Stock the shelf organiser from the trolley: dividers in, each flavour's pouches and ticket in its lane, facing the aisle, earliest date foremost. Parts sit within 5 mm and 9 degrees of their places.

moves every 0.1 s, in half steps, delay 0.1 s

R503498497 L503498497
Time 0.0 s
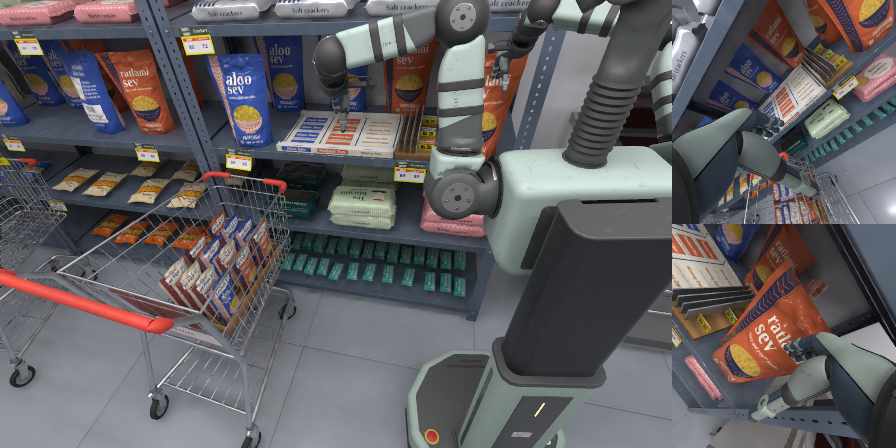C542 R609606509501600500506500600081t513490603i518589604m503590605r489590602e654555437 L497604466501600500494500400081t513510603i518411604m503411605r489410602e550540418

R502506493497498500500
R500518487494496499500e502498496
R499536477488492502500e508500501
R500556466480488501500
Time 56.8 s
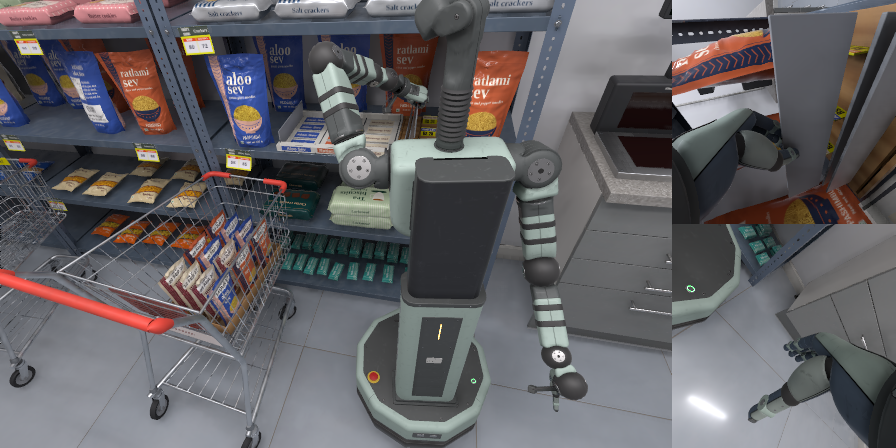C542 R641786367511597480537515592081t513490603i518589604m503590605r489590602e624698413 L559641568518571569403501524000t513467604i520454605m505454605r492464547e485576495

L395476511t501490497m500505498
L388484512499500496500
L390484511
L391484512499500498500e437522471
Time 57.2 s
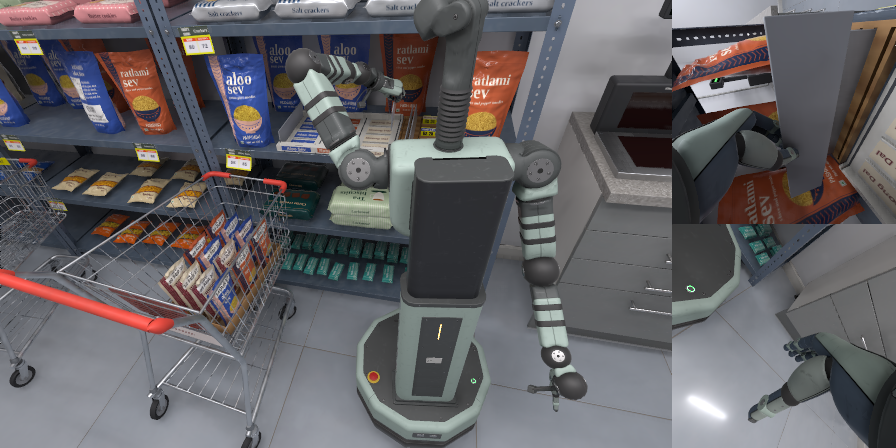C542 R641786367511597480537515592081t513490603i518589604m503590605r489590602e624698413 L536637570520570568403504524000t513467604i520455605m506454605r492464547e470578488

L392484514499500498500
L393492521
L396498529499498498500
L400506539
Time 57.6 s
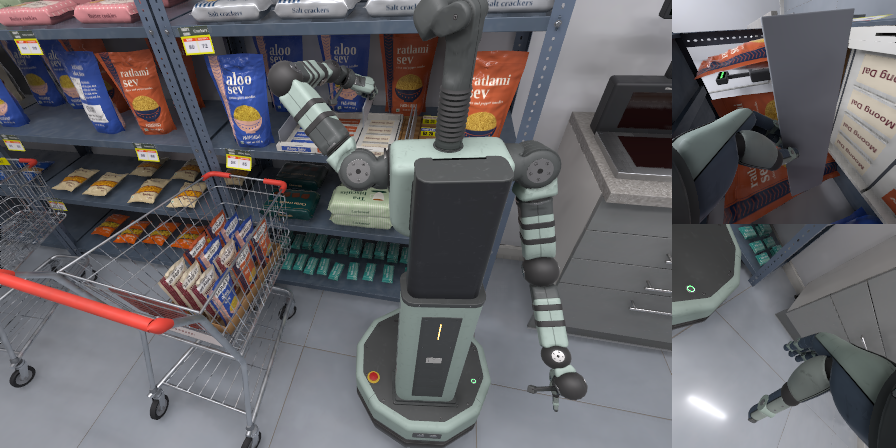C542 R641786367511597480537515592081t513490603i518589604m503590605r489590602e624698413 L513635574521571568403506524000t513467604i520454605m506454606r492464547e460584485

L402512545500500500500
L405514548
L403514546
L406514547
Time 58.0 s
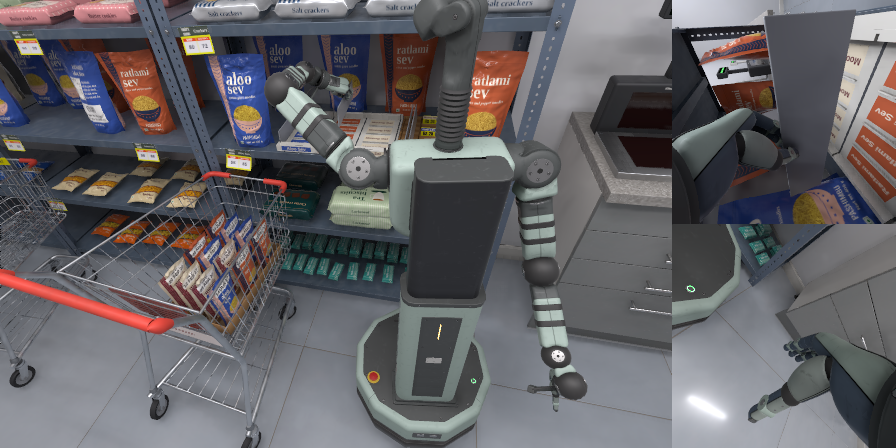C542 R641786367511597480537515592081t513490603i518589604m503590605r489590602e625698413 L491639584521571567403506524000t513467604i520454605m506454606r492464547e457593491

L412516544502500499500
L428526536
L448536525
L473546514
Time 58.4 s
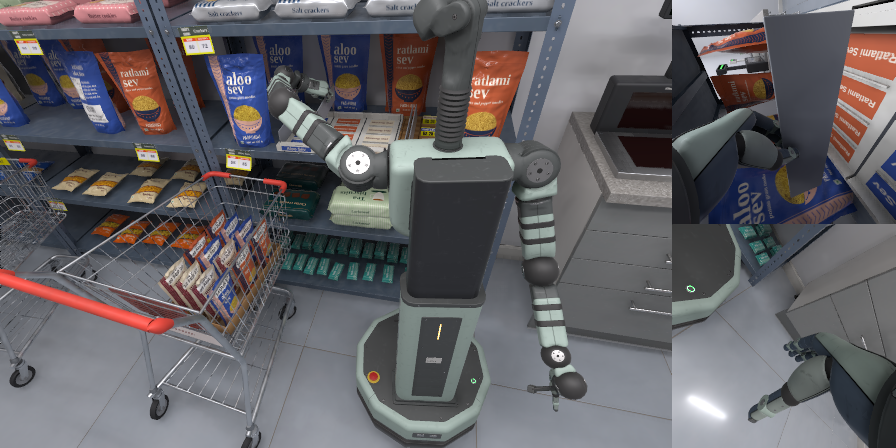C542 R641786367511597480537515592081t513490603i518589604m503590605r489590602e625698413 L475645592521571567403506524000t513467604i520454605m506454606r492464547e456606499

L492550506503500500500
L501540502504500499500
L503526500
L502512499
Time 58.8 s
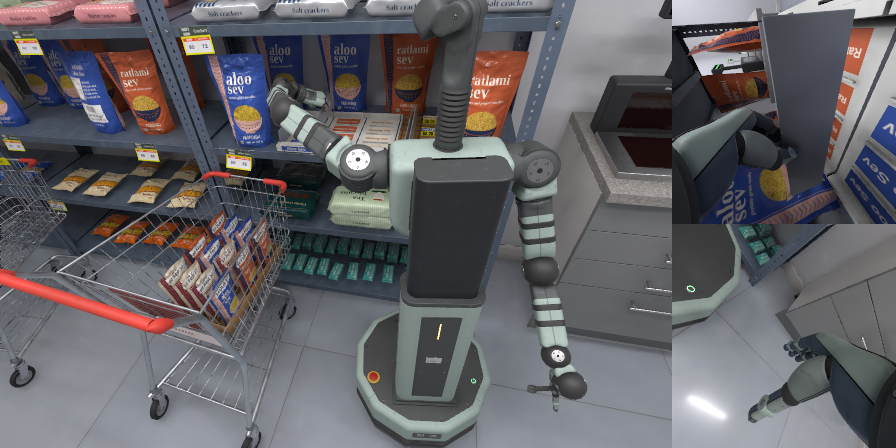C542 R641786367511597480537515592081t513490603i518589604m503590605r489590602e625698413 L474654593522569569403506524000t513467604i520454605m506454606r492464547e455612501

hold
hold
hold
hold
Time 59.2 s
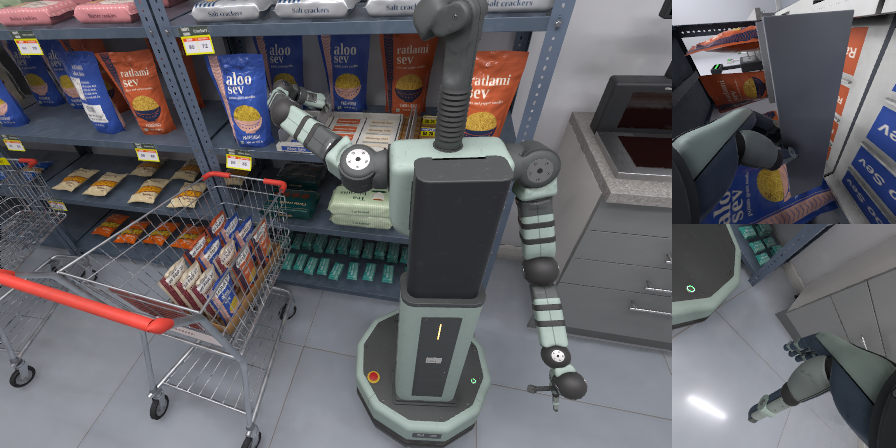C542 R641786367511597480537515592081t513490603i518589604m503590605r489590602e625698413 L474655593521569569403506524000t513467604i520454605m506454606r492464547e455612501

L503496497
L506496498
hold
hold
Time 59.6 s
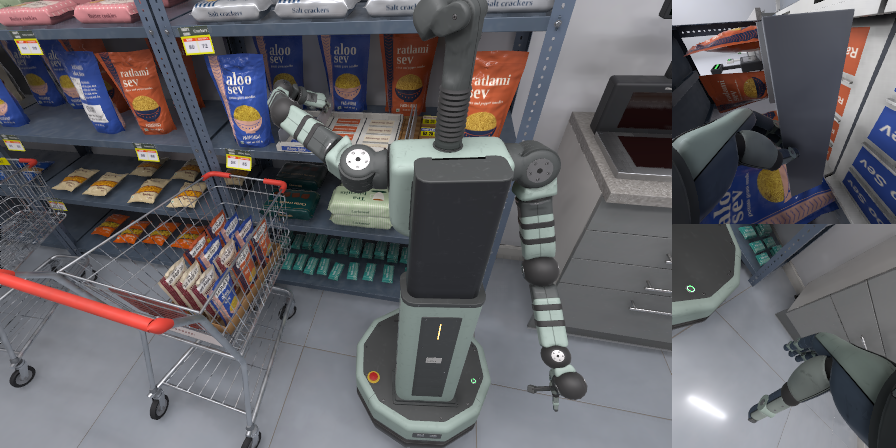C542 R641786367511597480537515592081t513490603i518589604m503590605r489590602e625698413 L474655593522569569403506524000t513467604i520454605m506454606r492464547e456612501

hold
L500498497
hold
L499500496503502500500
L501502494504504499500
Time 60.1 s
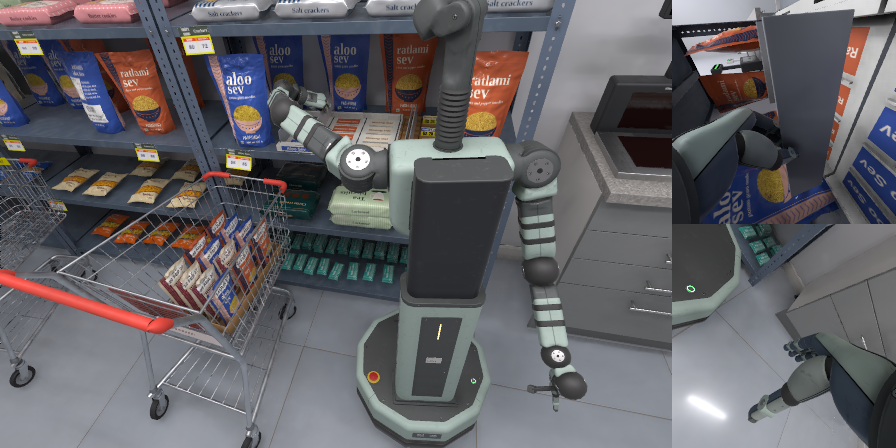C542 R641786367511597480537515592081t513490603i518589604m503590605r489590602e625698413 L474655593522569569403506525000t513467604i520454605m506454606r492464547e455612500

L499502496504504499500
L499502496504504499500
L501502494504504499500
hold
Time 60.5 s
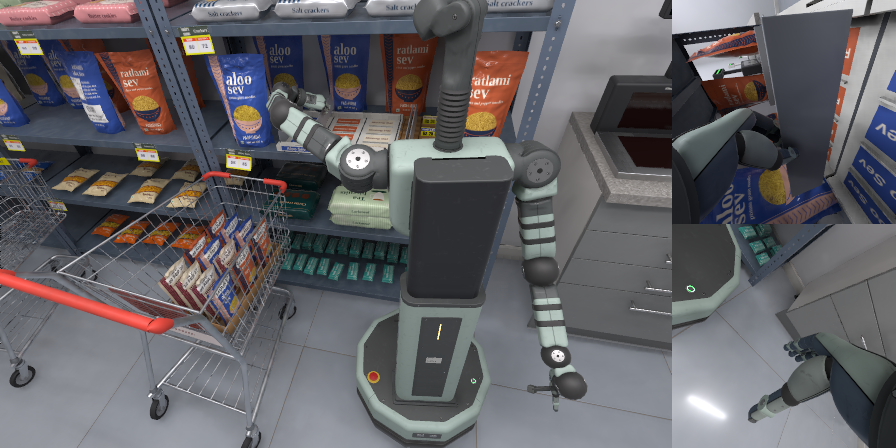C542 R641786367511597480537515592081t513490603i518589604m503590605r489590602e625698413 L474656592524567571404506528000t513467604i520454605m506454606r492464547e455614500

L502500496503502500500
L500500497503502500500
hold
hold
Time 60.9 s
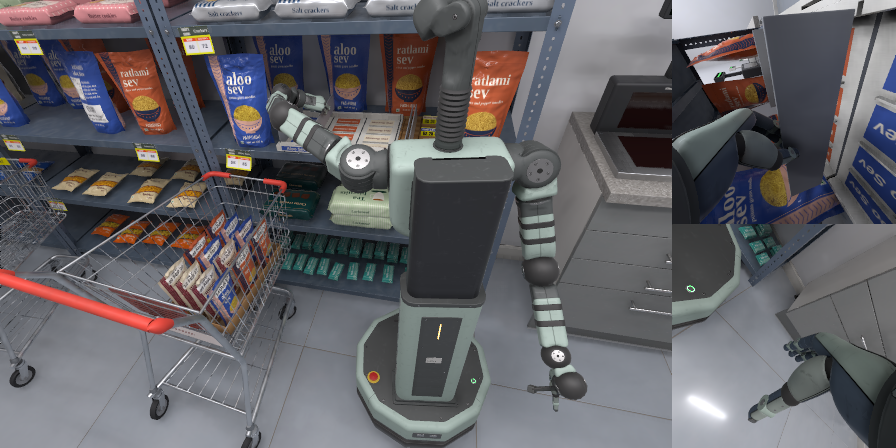C542 R641786367511597480537515592081t513490603i518589604m503590605r489590602e625698413 L473656592525565571404506529000t513467604i520454605m506454606r492464547e454615500

hold
L502500496
L502504496
L502508496
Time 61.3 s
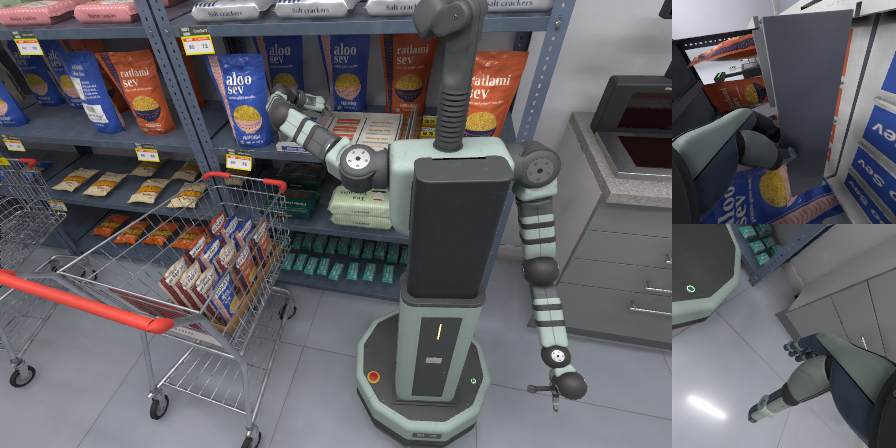C542 R641786367511597480537515592081t513490603i518589604m503590605r489590602e625698413 L473657592525565571404506529000t513467604i520454605m506454606r492464547e454615500

L502510496t502490496i498506498
L499508493
L498506491
L499504493
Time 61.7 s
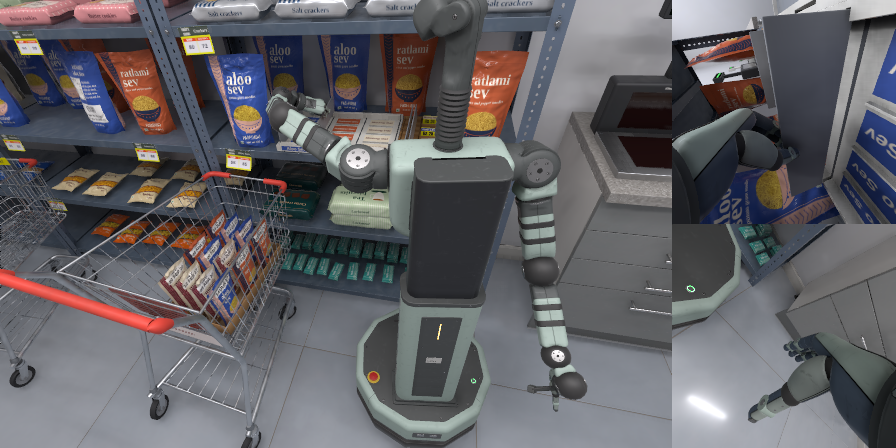C542 R641786367511597480537515592081t513490603i518589604m503590605r489590602e625698413 L473659591525566571404506529000t513467604i519455605m506454606r492464547e454615500

L502506496498500501500
hold
hold
L502498499
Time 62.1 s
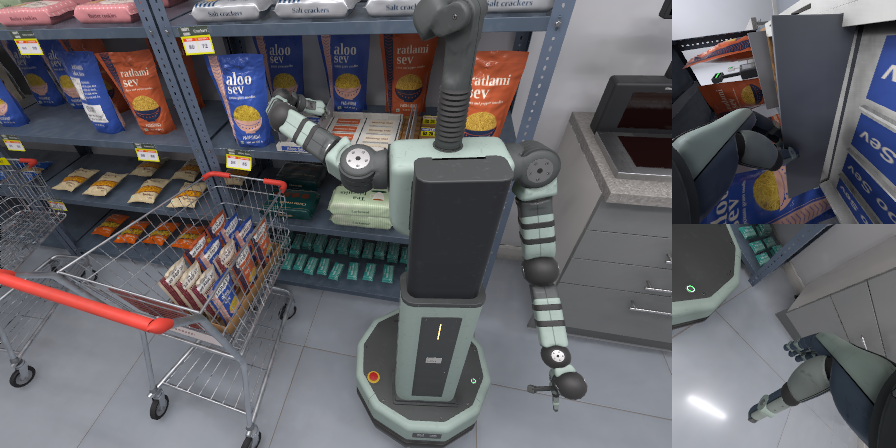C542 R641786367511597480537515592081t513490603i518589604m503590605r489590602e625698413 L473660591525566571404506529000t513467604i519455605m506454605r492464547e454615500

hold
hold
L503504497494500502500
L504512499490500503500
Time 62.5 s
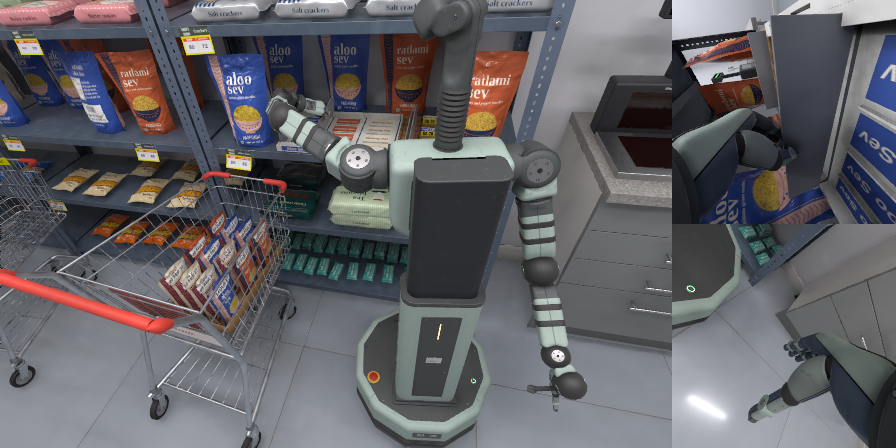C542 R641786367511597480537515592081t513490603i518589604m503590605r489590602e625698413 L473661591525568569404505529000t513467604i519455605m506454605r492464547e454616500

L503516500491500502500
L503520500
L501520502496500501500
hold
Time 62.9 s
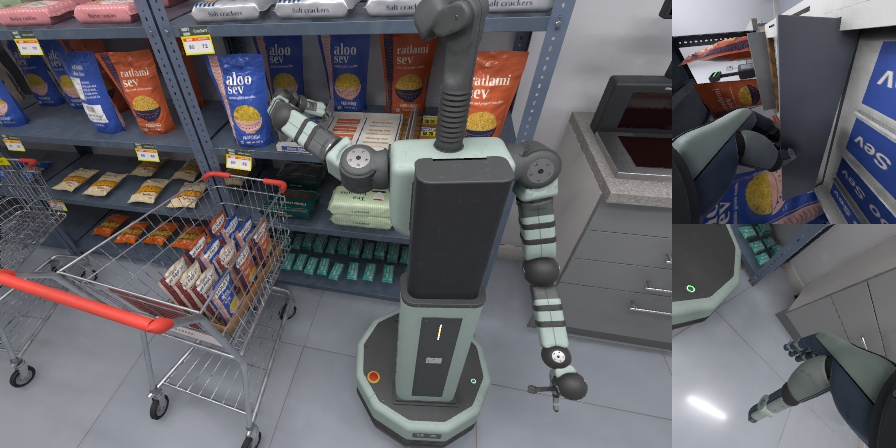C542 R641786367511597480537515592081t513490603i518589604m503590605r489590602e624698413 L473663591524570567404506529000t511467604i519455605m505455605r492464547e455617502

hold
hold
L502500499497502497500
L500490497496502495500
L500486497496500498500
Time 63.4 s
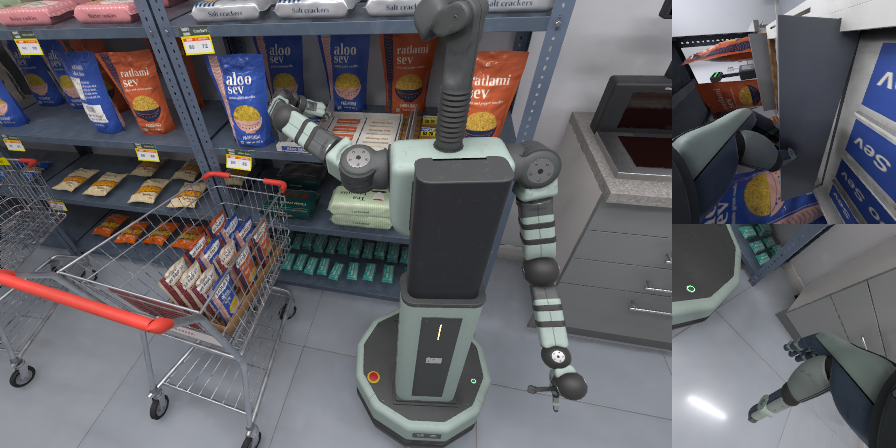C542 R641786367511597480537515592081t513490603i518589604m503590605r489590602e624698413 L473663591526571566405508529000t512467604i519455605m506454605r492464547e455618502

L502482496497500500500
L502486493497500500500
L502492493
L501496494498500501500
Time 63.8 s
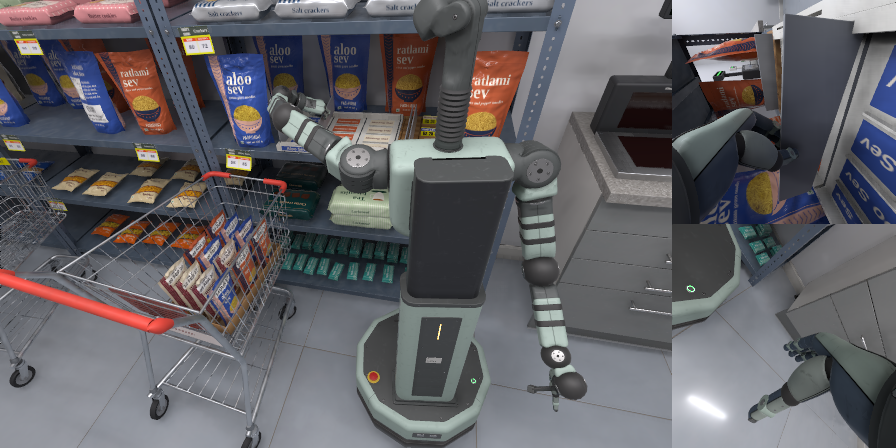C542 R641786367511597480537515592081t513490603i518589604m503590605r489590602e625698413 L473660591526572564405509529000t512467604i519455605m506454605r492464547e455617502

hold
hold
hold
hold
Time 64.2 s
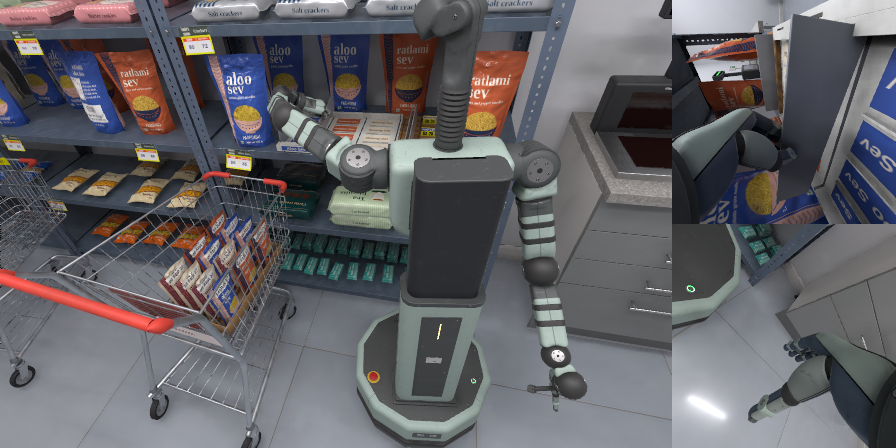C542 R641786367511597480537515592081t513490603i518589604m503590605r489590602e624698413 L473660590526573564405508529000t512467604i519455605m506454605r492464547e455616502

L502498499498500501500
L501500502496498501500
L501500502494498502500
L503500500496500501500
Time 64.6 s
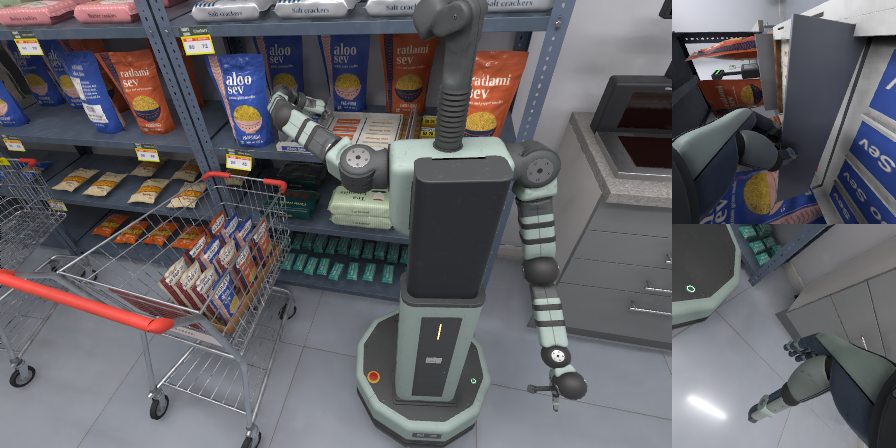C542 R641786367511597480537515592081t513490603i518589604m503590605r489590602e625698413 L473661591525574562404508528000t512467604i519455605m506454605r492464547e456617503

L502500499496500501500
Lt504490497
hold
hold
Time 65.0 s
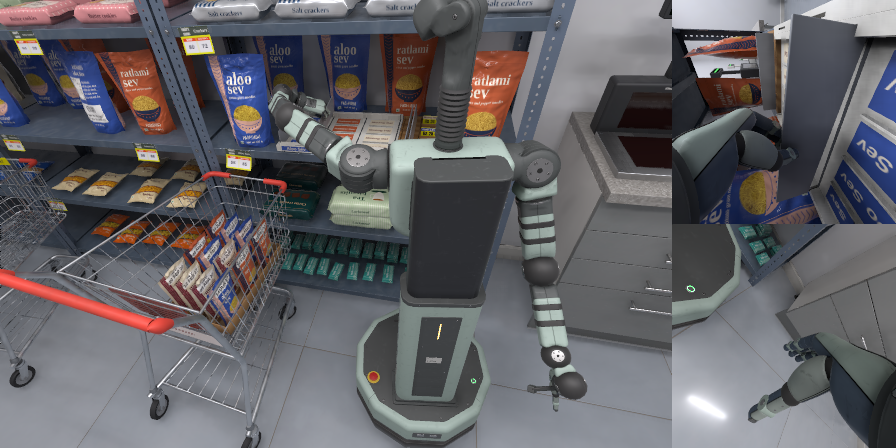C542 R641786367511597480537515592081t513490603i518589604m503590605r489590602e625698413 L473661591524576561404509528000t512467604i519455605m506454605r492464547e457617504

L503498497
L503500497498502501500
L502502499
L502502499497500500500
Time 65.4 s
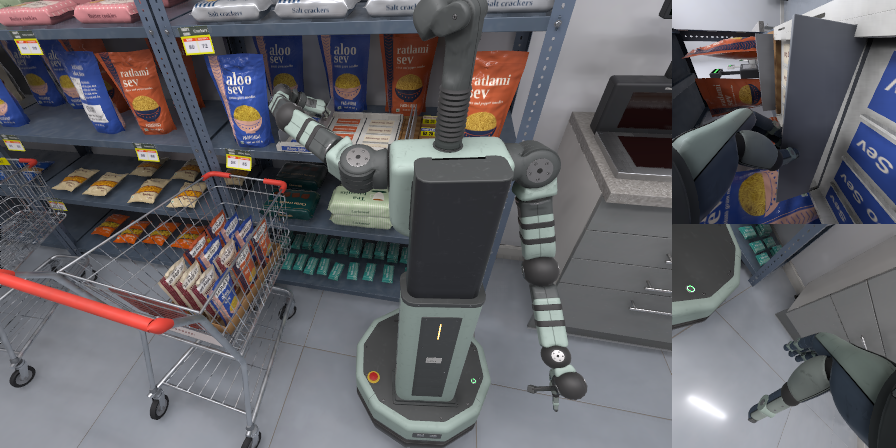C542 R641786367511597480537515592081t513490603i518589604m503590605r489590602e624698413 L473662591525576560405508529000t512467604i519455605m506454605r492464547e458618504

L502502499496500501500
L502502499
L504502499498500501500
L503498497
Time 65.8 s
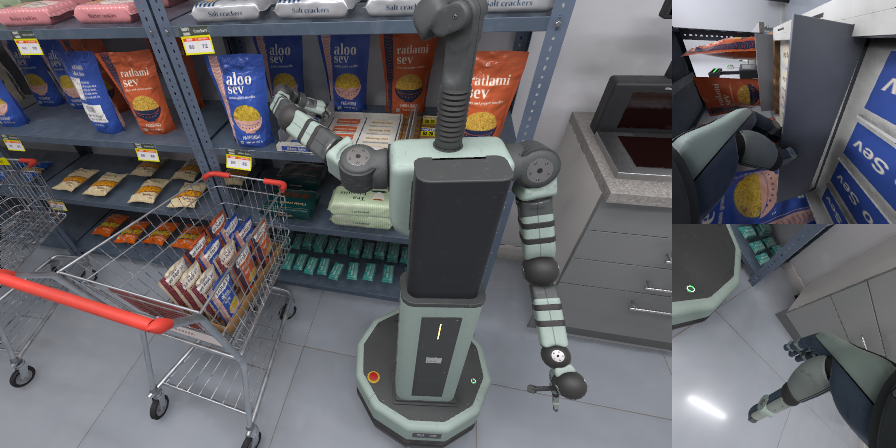C542 R641786367511597480537515592081t513490603i518589604m503590605r489590602e624698413 L473663591524578558404508528000t513467604i519455605m506454605r492464547e459619506

hold
hold
L502500499499500498500
L500504500496500498500
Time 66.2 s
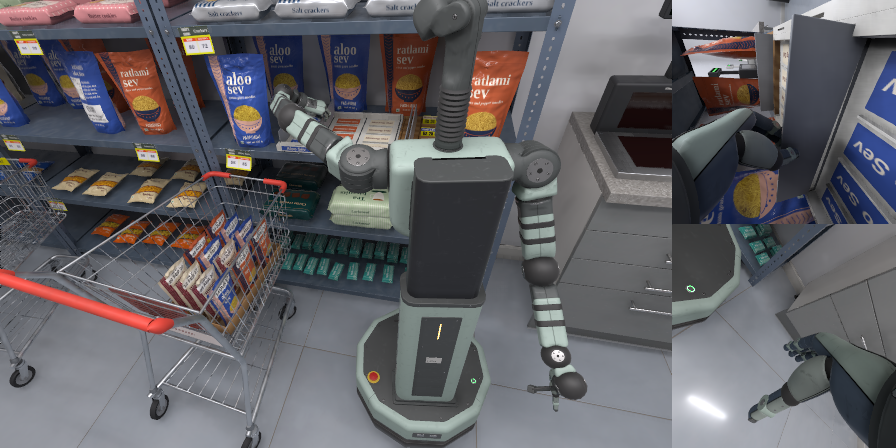C542 R641786367511597480537515592081t513490603i518589604m503590605r489590602e624698413 L473663591524578558404509528000t513467604i519455605m506454605r492464547e459620506

L501508502494500499500
L501510502496500501500
hold
L503500497
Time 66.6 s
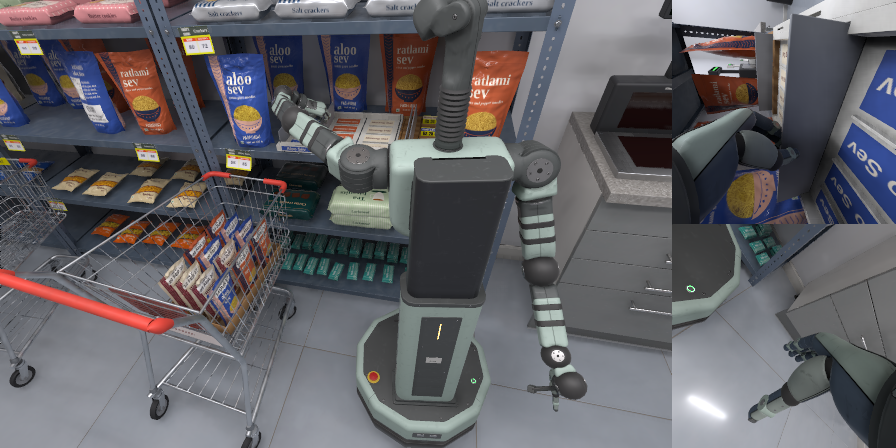C542 R641786367511597480537515592081t513490603i518589604m503590605r489590602e625698413 L473665592525580555405510528000t513467604i519455605m506454605r492464547e461622508

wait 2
Lt503492497i500504498m499504498
Lt501497499i500501499m500501499
Lt500501500i500499500m500499500
hold
Lt500501500i499499500m500499500
Lt500501500m500499500
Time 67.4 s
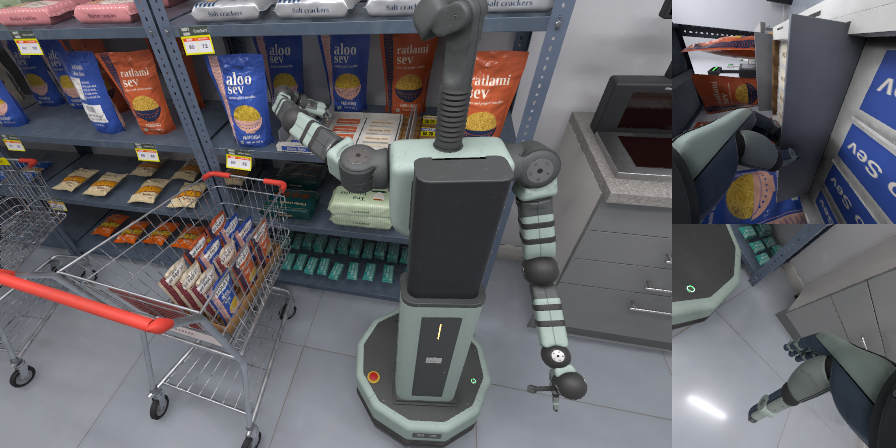C542 R641786367511597480537515592081t513490603i518589604m503590605r489590602e625698413 L473665592524580555405510528004t512469604i519453605m506453606r492464547e461622508

Lt500503500i500497500m500497500
Lt501505500i500495500m500495500r500501503
Li501495500r500502505
Lr500502505
L502496499t500501500r500501505
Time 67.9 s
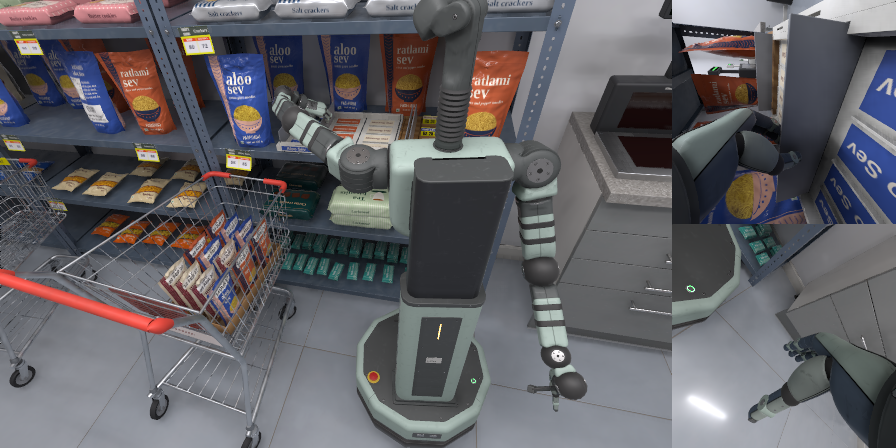C542 R641786367511597480537515592081t513490603i518589604m503590605r489590602e625698413 L473665592524580555405510528013t513473604i519448605m506448606r492466551e461622508

L502490499r500500504
L502484499r500500503
L500470497r500500502
L500460497
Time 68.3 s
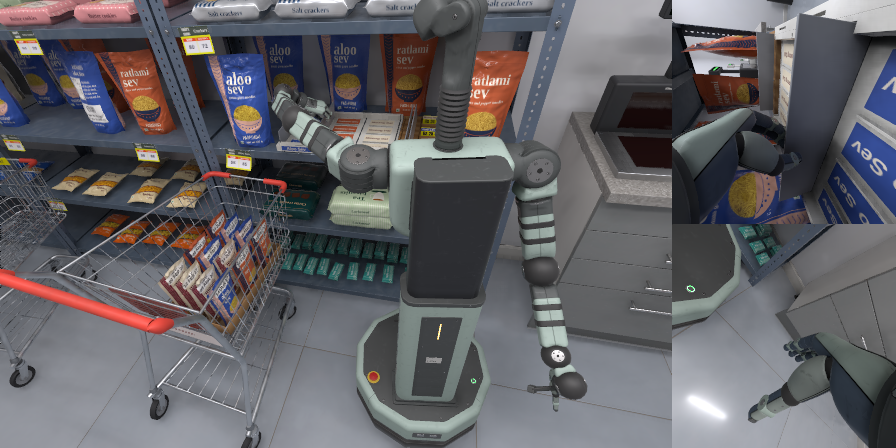C542 R641786367511597480537515592081t513490603i518589604m503590605r489590602e625698413 L473662592524580555405510528013t513474604i519448605m506448606r492466555e461621508

L503456497506498501500
L504456499510496500500
L504462499514494499500
L504470499517494499500
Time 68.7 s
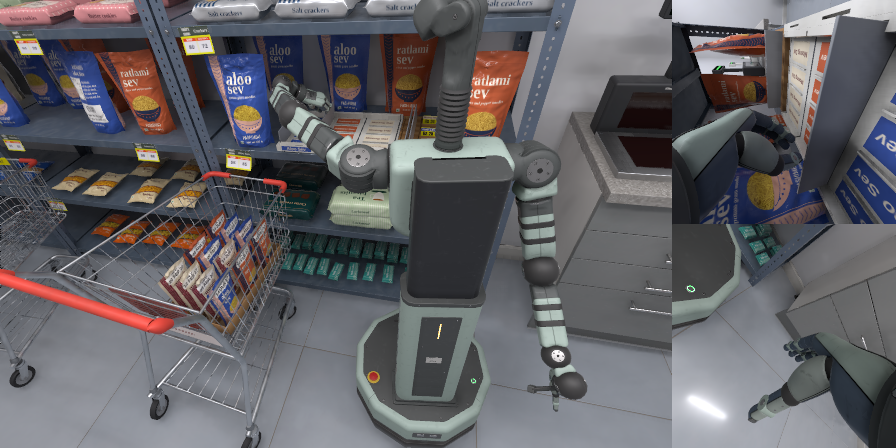C542 R641786367511597480537515592081t513490603i518589604m503590605r489590602e624698413 L474653593523576561404508526014t513474604i519448605m506448606r492466555e459615504

L504480499516494500500
L503486497511496501500
hold
hold
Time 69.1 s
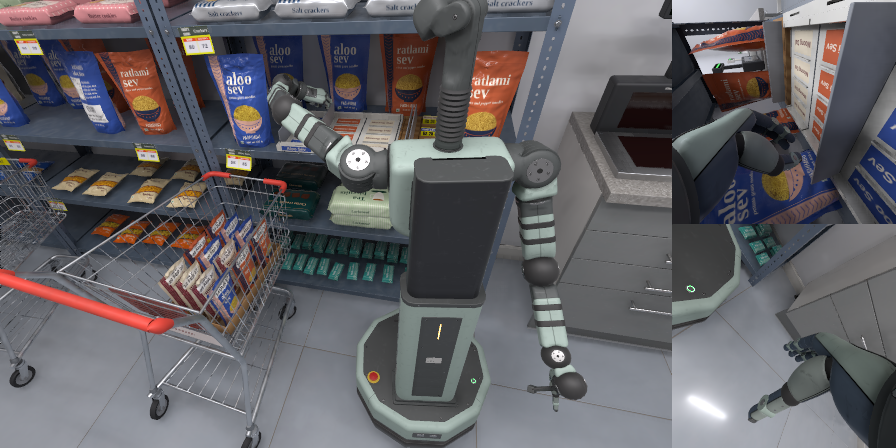C542 R641786367511597480537515592081t513490603i518589604m503590605r489590602e625698413 L474650593521571568403506524014t513474604i519448605m506448606r492466555e456610501

hold
hold
L513498497498500501500
L526498497496500501500
L547496495494500502500
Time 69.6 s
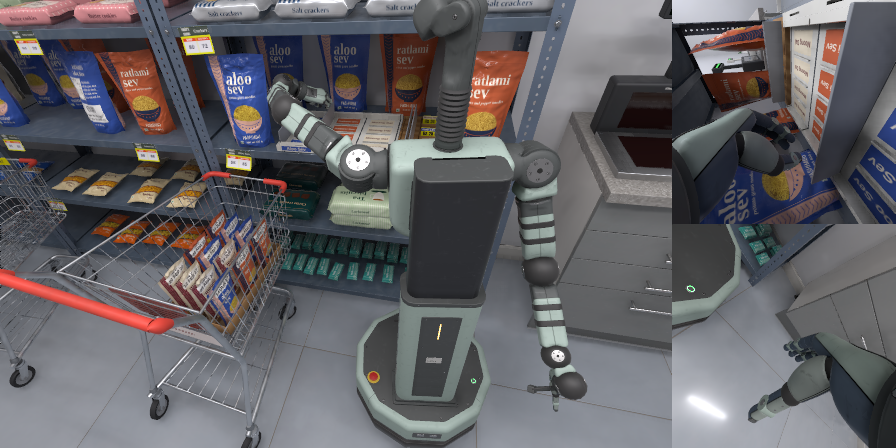C542 R641786367511597480537515592081t513490603i518589604m503590605r489590602e625698413 L476650593521571567403506524014t513474604i519448605m506448606r492466555e457609501

L565498491491500505500
L584498488487500506500e523458499
L598500487484500506500
L607498485484502506500
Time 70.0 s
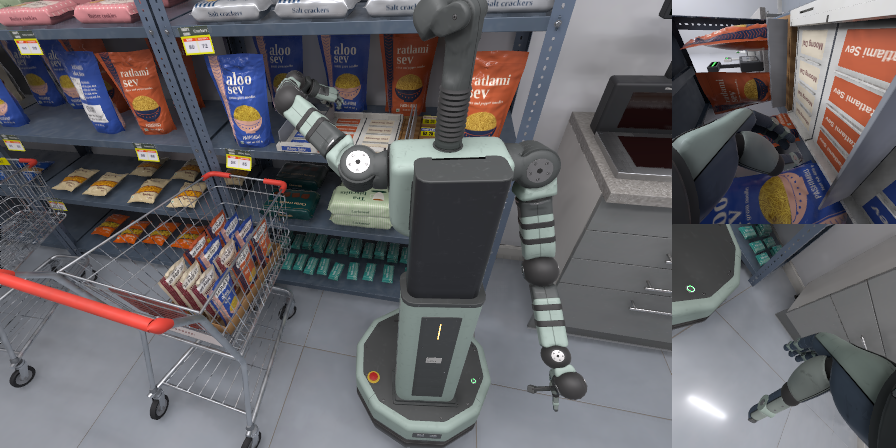C542 R641786367511597480537515592081t513490603i518589604m503590605r489590602e625698413 L490651591519577561403506523014t513474604i519448605m506448606r492466555e462601501

L607498485482502507500
L607500485482500507500
L604498481484500506500
L603496474484500506500
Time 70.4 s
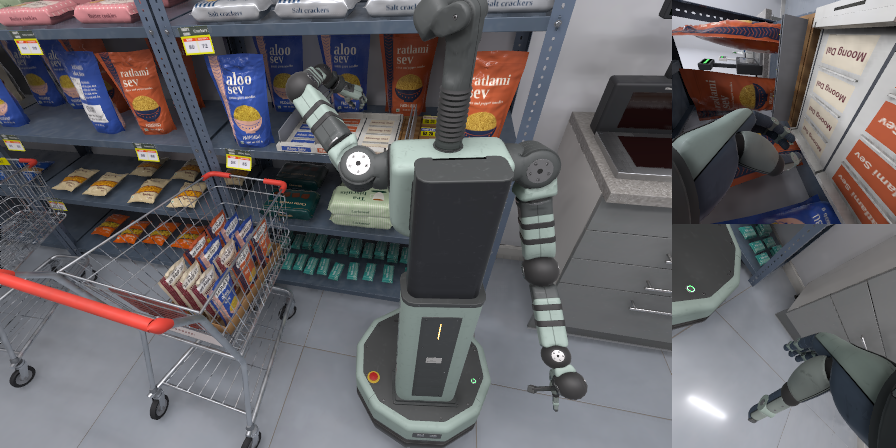C542 R641786367511597480537515592081t513490603i518589604m503590605r489590602e625698413 L513651589515585550403504523014t513474604i519448605m506448606r492466555e473594505

L603494467484500506500
L599492462482500507500
L598490458482502507500
L596492457482502507500
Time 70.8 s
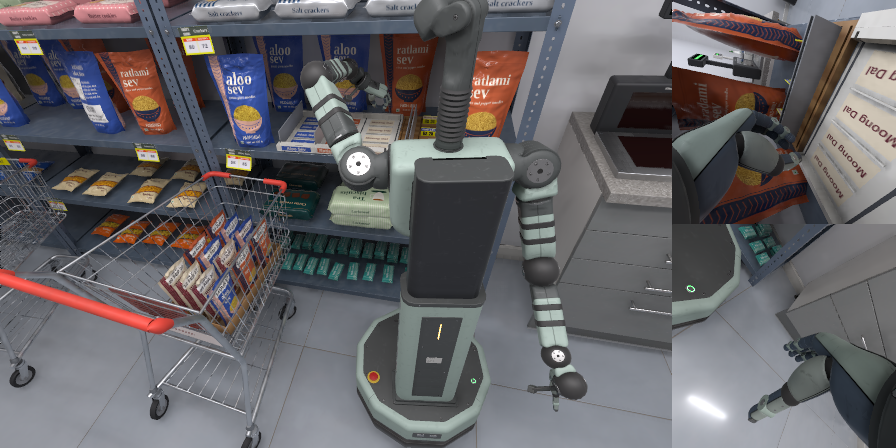C542 R641786367511597480537515592081t513490603i518589604m503590605r489590602e625698413 L535650582512591539403502523014t513474604i519448605m506448606r492466555e484589507

L594494456484500506500
L586498460487500506500
L574504464487500506500
L555510473490500503500
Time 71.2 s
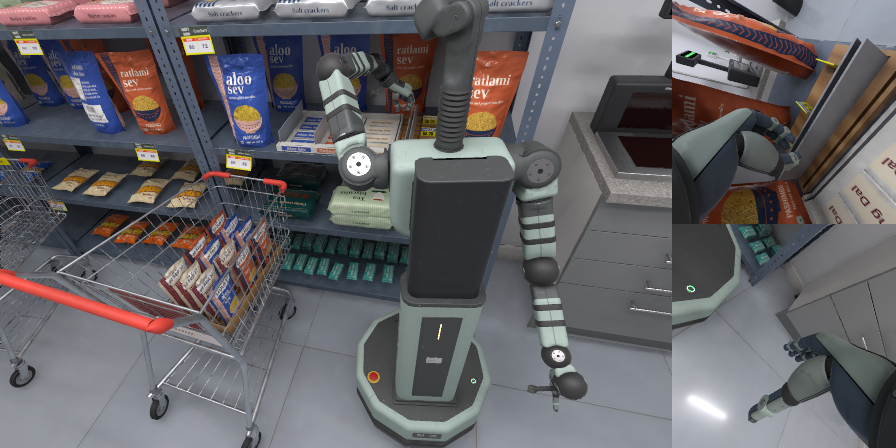C542 R641786367511597480537515592081t513490603i518589604m503590605r489590602e625698413 L554649573507596528403500523014t513474604i519448605m506448606r492466555e495586508

L536514481494500502500
L517516489496500501500e506508508
L505514493e498508507
Le497504503
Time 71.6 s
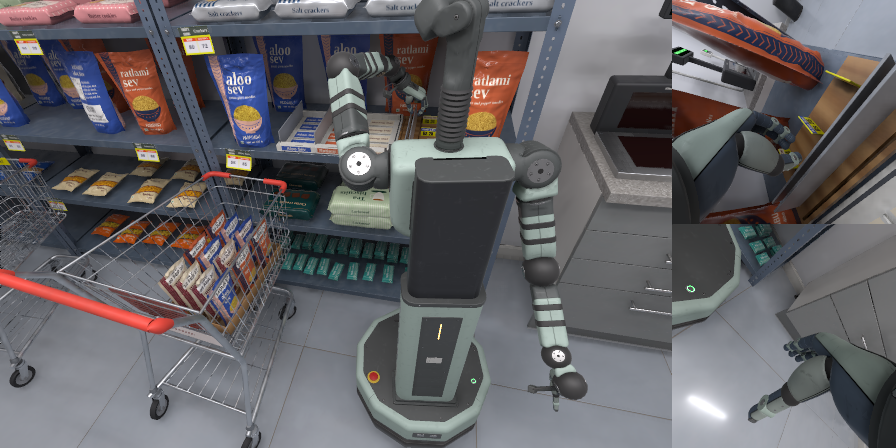C542 R641786367511597480537515592081t513490603i518589604m503590605r489590602e624698413 L561653570505597523403500523014t513474604i519448605m506448606r492466555e498588509

hold
hold
hold
hold
hold
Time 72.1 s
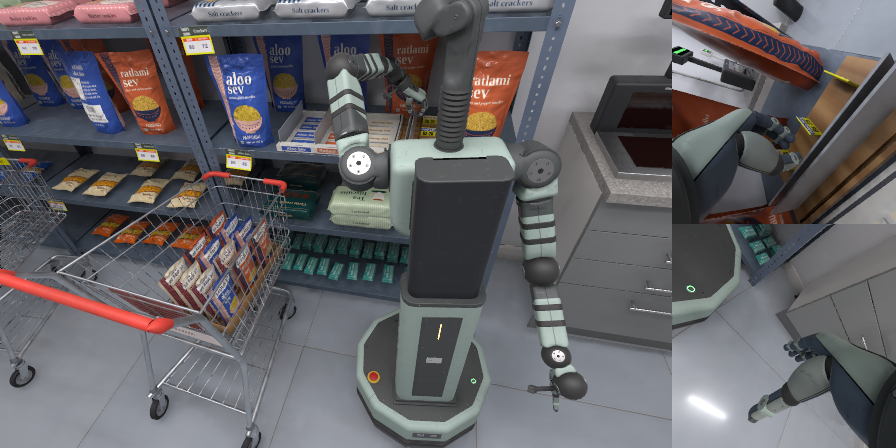C542 R641786367511597480537515592081t513490603i518589604m503590605r489590602e624698413 L561653570506597523403500523014t513474604i519448605m506448606r492466555e498588509

L496500498
hold
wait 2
L497502497
L496506498502502499500
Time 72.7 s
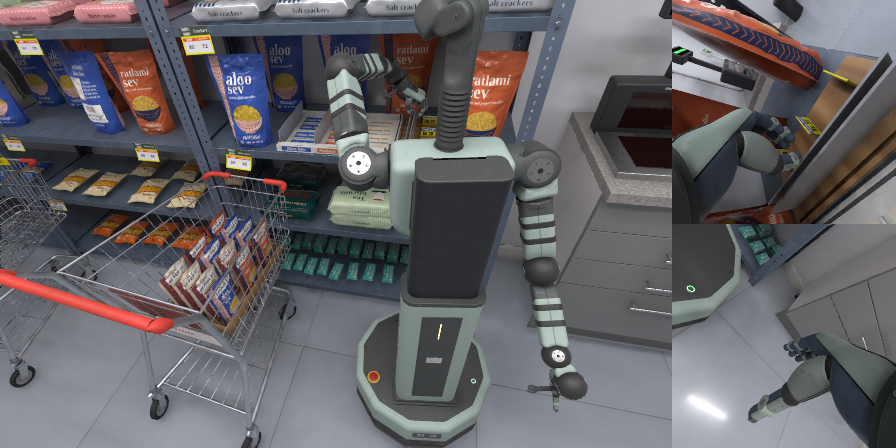C542 R641786367511597480537515592081t513490603i518589604m503590605r489590602e625698413 L561653570506597523403500523014t513474604i519448605m506448606r492466555e497588509

L492514499
L492518499
L494520499503500500500
L497520500
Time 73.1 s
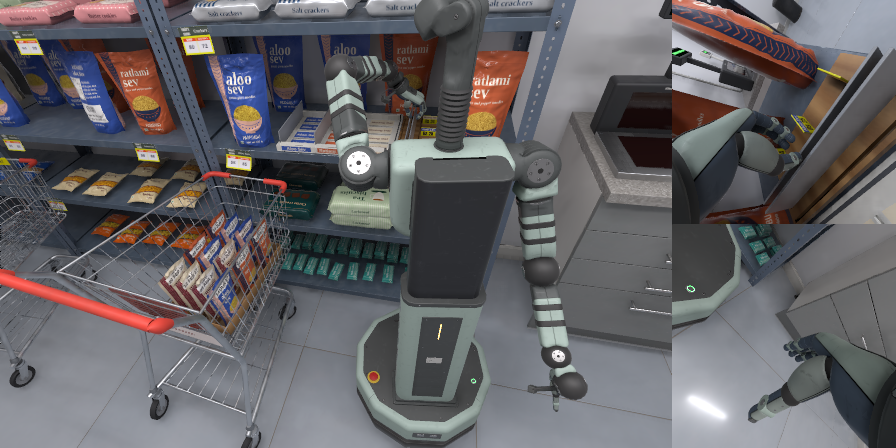C542 R641786367511597480537515592081t513490603i518589604m503590605r489590602e625698413 L560657570506597524403500524014t513474604i519448605m506448606r492466555e497589510

L500518497
L502524499
L501526502t501502501
L501528502t502501501i500501500m500502500
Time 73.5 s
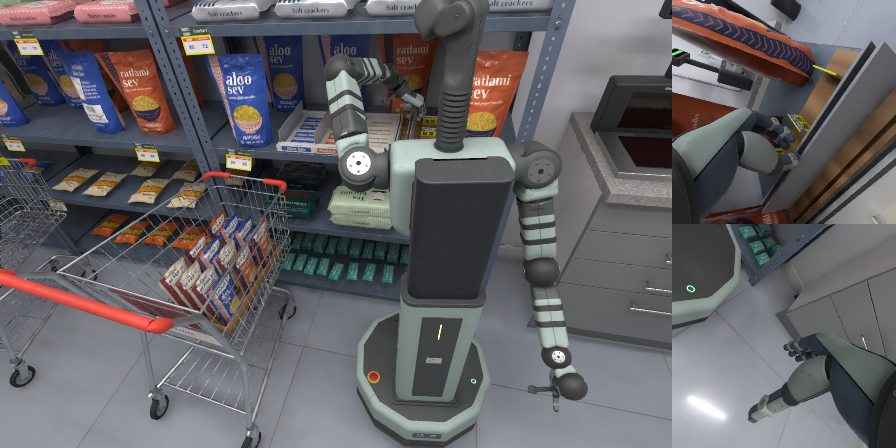C542 R641786367511597480537515592081t513490603i518589604m503590605r489590602e624698413 L560658570506596526403500524012t511473604i519448605m506448606r492466555e497589510

Lt502498501i500504500m500506500
hold
Lt503497501i500505500m500506500
L499528506t504497501i500505500m500506500
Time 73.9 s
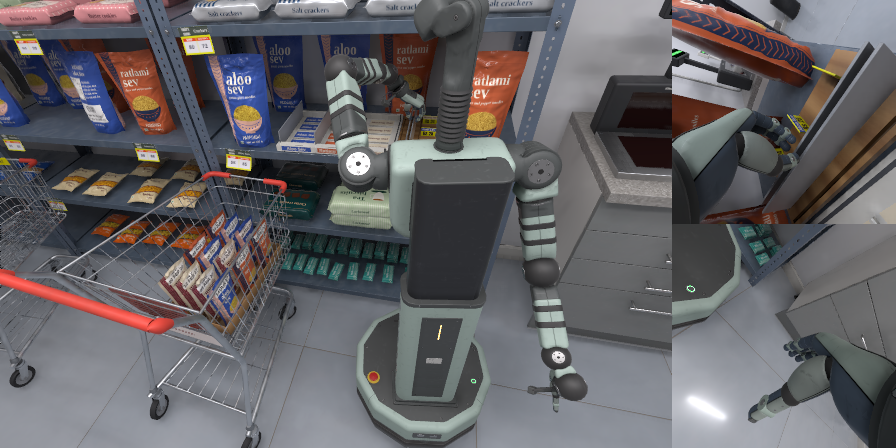C542 R641786367511597480537515592081t513490603i518589604m503590605r489590602e624698413 L560659570506596526403499524006t509470604i520451605m506453606r492466555e497590511

Lt502496500i500505500
Li500505500m500502499
Li500501499m499503498
L499496496t501492497i499502498m499505497r500500499
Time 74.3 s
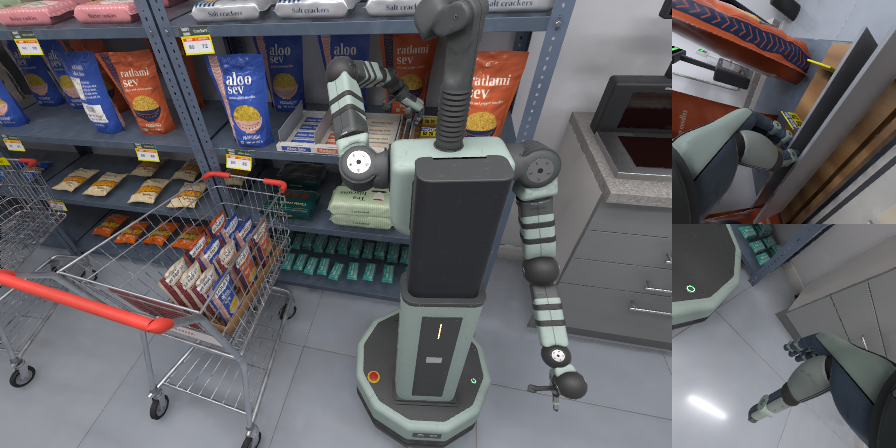C542 R641786367511597480537515592081t513490603i518589604m503590605r489590602e625698413 L560662570506597524403500524002t513470605i520455606m506456606r492466555e497591511

Lt501488496i499503498m499507497r500500497
hold
Lt501489496i499504499
Lr500500498
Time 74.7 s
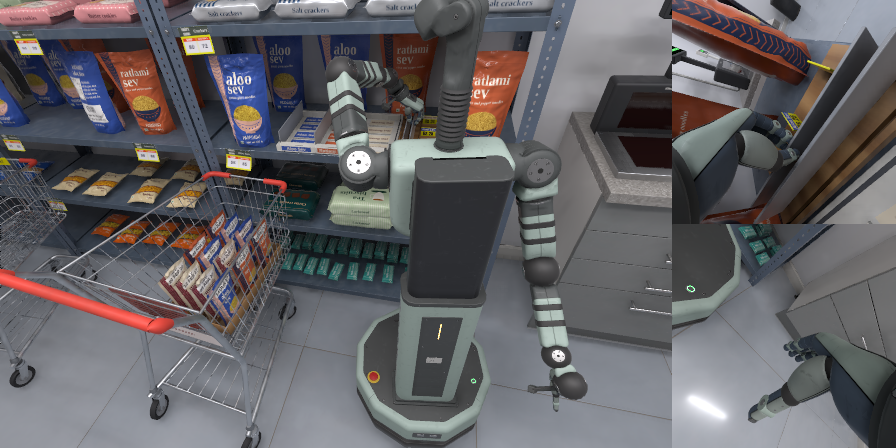C542 R641786367511597480537515592081t513490603i518589604m503590605r489590602e625698413 L560662570506597524403500524000t513468604i519455605m505456606r492466553e497591511

Lr500500498
Lm499507496r500500498
hold
L499492498t500489496r500500498
L500484497
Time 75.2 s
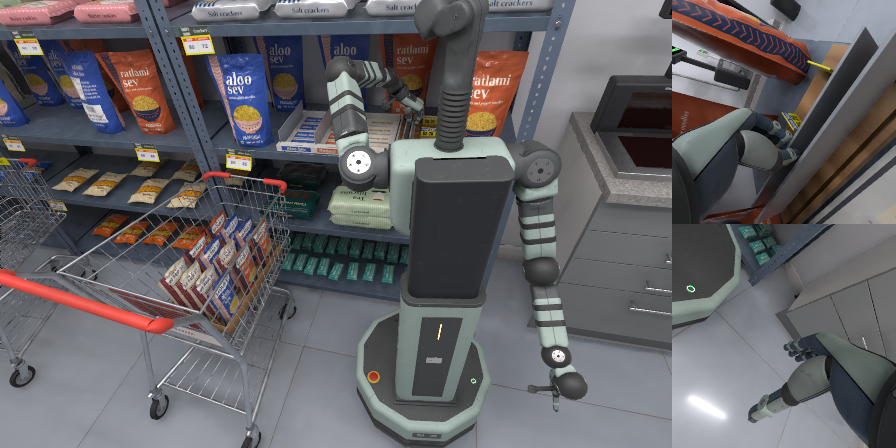C542 R641786367511597480537515592081t513490603i518589604m503590605r489590602e625698413 L560662570506597524403500524000t512468604i519456605m504456606r492466550e497591511

L499470496
L499456496r500499498
L497434497
L493422498
